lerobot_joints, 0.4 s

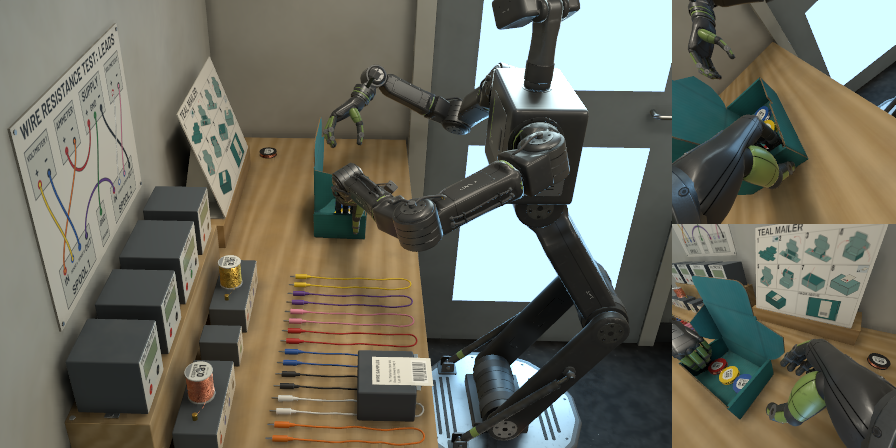R joints 18 48 5 99 86 -79 12, 467 -300 141, -11 63 -77, 98 20 2, 59, tips 15 9 124, 21 84 126, 4 83 126, -13 83 122, -27 86 109. L joints 73 29 -88 93 96 -53 -37, 436 -2 36, 0 0 -100, 6 100 0, 3, tips 15 -35 124, 18 -53 125, 5 -54 124, -12 -54 121, -28 -53 109. Torso joints 452. Base. Camera 449 1630 1051, 2 -85 -53, -100 -2 0
{"right_j1.pos": 17.8, "right_j2.pos": 47.6, "right_j3.pos": 5.5, "right_j4.pos": 99.2, "right_j5.pos": 86.4, "right_j6.pos": -78.9, "right_j7.pos": 11.6, "right_grip.pos": 62, "right_thumb_x.pos": 14.6, "right_thumb_y.pos": 9.5, "right_thumb_z.pos": 124.1, "right_index_x.pos": 20.7, "right_index_y.pos": 83.8, "right_index_z.pos": 125.7, "right_middle_x.pos": 4.2, "right_middle_y.pos": 83.4, "right_middle_z.pos": 125.7, "right_ring_x.pos": -13.0, "right_ring_y.pos": 83.3, "right_ring_z.pos": 121.6, "right_little_x.pos": -27.2, "right_little_y.pos": 86.2, "right_little_z.pos": 109.2, "left_j1.pos": 72.6, "left_j2.pos": 29.3, "left_j3.pos": -88.0, "left_j4.pos": 93.1, "left_j5.pos": 95.9, "left_j6.pos": -52.8, "left_j7.pos": -37.5, "left_grip.pos": 4, "left_thumb_x.pos": 15.1, "left_thumb_y.pos": -35.1, "left_thumb_z.pos": 123.9, "left_index_x.pos": 18.3, "left_index_y.pos": -53.4, "left_index_z.pos": 124.7, "left_middle_x.pos": 4.7, "left_middle_y.pos": -53.9, "left_middle_z.pos": 124.5, "left_ring_x.pos": -12.3, "left_ring_y.pos": -53.9, "left_ring_z.pos": 121.1, "left_little_x.pos": -27.8, "left_little_y.pos": -53.3, "left_little_z.pos": 109.4, "t1.pos": 451.5, "forward.pos": 0.0, "left.pos": 0.0, "turn_left.pos": 0.0}

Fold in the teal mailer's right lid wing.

{"right_j1.pos": 22.6, "right_j2.pos": 46.4, "right_j3.pos": 2.3, "right_j4.pos": 94.7, "right_j5.pos": 86.3, "right_j6.pos": -79.5, "right_j7.pos": 11.4, "right_grip.pos": 77, "right_thumb_x.pos": 14.6, "right_thumb_y.pos": -1.5, "right_thumb_z.pos": 125.1, "right_index_x.pos": 20.7, "right_index_y.pos": 95.8, "right_index_z.pos": 125.7, "right_middle_x.pos": 4.2, "right_middle_y.pos": 95.4, "right_middle_z.pos": 125.7, "right_ring_x.pos": -13.0, "right_ring_y.pos": 96.3, "right_ring_z.pos": 121.6, "right_little_x.pos": -27.2, "right_little_y.pos": 94.3, "right_little_z.pos": 107.2, "left_j1.pos": 71.7, "left_j2.pos": 29.0, "left_j3.pos": -88.3, "left_j4.pos": 92.0, "left_j5.pos": 95.8, "left_j6.pos": -52.4, "left_j7.pos": -38.0, "left_grip.pos": 0, "left_thumb_x.pos": 18.6, "left_thumb_y.pos": -63.9, "left_thumb_z.pos": 111.1, "left_index_x.pos": 19.8, "left_index_y.pos": -38.1, "left_index_z.pos": 118.1, "left_middle_x.pos": 4.8, "left_middle_y.pos": -47.4, "left_middle_z.pos": 121.4, "left_ring_x.pos": -11.7, "left_ring_y.pos": -51.1, "left_ring_z.pos": 120.1, "left_little_x.pos": -26.4, "left_little_y.pos": -51.0, "left_little_z.pos": 108.9, "t1.pos": 451.2, "forward.pos": 0.0, "left.pos": 0.0, "turn_left.pos": 0.0}
